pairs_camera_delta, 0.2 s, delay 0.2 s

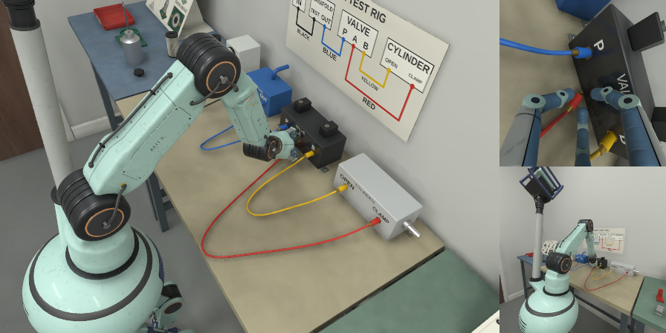R 134 -74 1292, 42 -8 90, 90 -3 -43, 29, tips 0 -23 147, 20 11 146, -20 11 146. Base. Camera 924, 2 -68 -73

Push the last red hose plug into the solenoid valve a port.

position x=+2 y=+5 z=+4 rotation rx=+0.1 ry=-2.0 rz=-2.2 grip=+1 thumb thumb_x=+0 thumb_y=+0 thumb_z=+0 index index_x=+0 index_y=+0 index_z=+0 middle middle_x=+0 middle_y=+0 middle_z=+0 | base forward=+0 left=+0 turn_left=+0.0
